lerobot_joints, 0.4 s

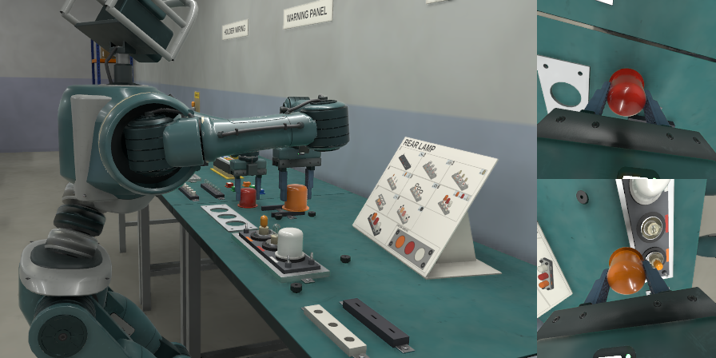R joints 97 16 -90 94 -84 91 -12, 433 -4 134, 1 0 -100, -100 0 -1, 55. L joints 93 68 -104 87 -88 79 -72, 468 437 32, 0 0 -100, 100 0 0, 55. Torso joints 301. Base. Camera -113 -1164 419, 37 91 -19, 93 -37 2
{"right_j1.pos": 97.0, "right_j2.pos": 15.7, "right_j3.pos": -90.1, "right_j4.pos": 93.9, "right_j5.pos": -83.6, "right_j6.pos": 91.3, "right_j7.pos": -11.6, "right_grip.pos": 50, "left_j1.pos": 92.9, "left_j2.pos": 68.4, "left_j3.pos": -104.0, "left_j4.pos": 86.9, "left_j5.pos": -88.4, "left_j6.pos": 78.9, "left_j7.pos": -71.6, "left_grip.pos": 50, "t1.pos": 301.0, "forward.pos": 0.0, "left.pos": 0.0, "turn_left.pos": 0.0}

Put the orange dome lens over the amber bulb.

{"right_j1.pos": 96.0, "right_j2.pos": 11.2, "right_j3.pos": -90.5, "right_j4.pos": 102.6, "right_j5.pos": -84.2, "right_j6.pos": 89.3, "right_j7.pos": 1.4, "right_grip.pos": 48, "left_j1.pos": 92.9, "left_j2.pos": 68.4, "left_j3.pos": -104.0, "left_j4.pos": 87.0, "left_j5.pos": -88.4, "left_j6.pos": 78.9, "left_j7.pos": -71.6, "left_grip.pos": 48, "t1.pos": 301.0, "forward.pos": -0.1, "left.pos": 0.0, "turn_left.pos": 0.0}
